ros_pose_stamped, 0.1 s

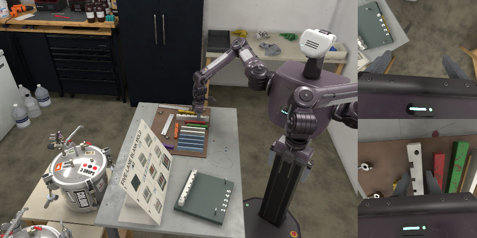R 89 -568 30, 0 0 -100, 83 56 0, 36. L 511 123 403, 0 0 -100, 0 100 0, 110. Base. Camera 1259 277 1162, -59 -51 -62, -65 76 -1
right_pose: {position: {x: 0.0886, y: -0.5678, z: 0.0302}, orientation: {x: -0.471, y: -0.882, z: -0.001, w: 0.001}}
right_gripper: {position: 0.0364}
left_pose: {position: {x: 0.5112, y: 0.1227, z: 0.4034}, orientation: {x: 0.000, y: -1.000, z: -0.001, w: 0.001}}
left_gripper: {position: 0.1100}
base: {forward: 0.0000, left: 0.0000, turn_left: 0.000}

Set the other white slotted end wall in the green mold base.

right_pose: {position: {x: 0.0877, y: -0.5680, z: 0.0300}, orientation: {x: -0.471, y: -0.882, z: -0.001, w: 0.002}}
right_gripper: {position: 0.0004}
left_pose: {position: {x: 0.5113, y: 0.1224, z: 0.4034}, orientation: {x: 0.000, y: -1.000, z: 0.000, w: 0.000}}
base: {forward: -0.0001, left: -0.0001, turn_left: 0.000}
